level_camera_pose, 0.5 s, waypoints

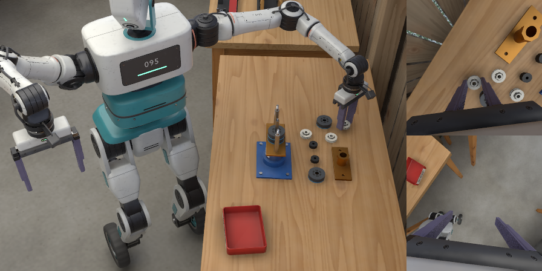R -404 1108 983, 0 100 0, -89 0 -45, 128. L 482 1454 1525, 0 100 0, -76 0 -65, 40. Camera 2301, -2 70 71, 100 2 0
R399777496500600500411500455128 L620864631500600500424500435040

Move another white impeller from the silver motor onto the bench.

L620867631500600500424500435058
